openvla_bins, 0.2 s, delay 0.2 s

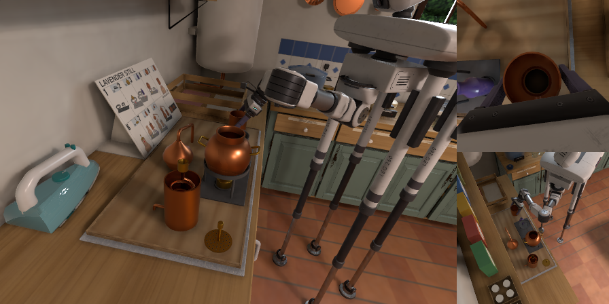R 37 -137 1103, -66 64 38, -1 -52 85, 97. Base. Camera 524, 11 -85 -52

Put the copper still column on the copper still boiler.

128 128 128 127 128 128 165 128 128 128
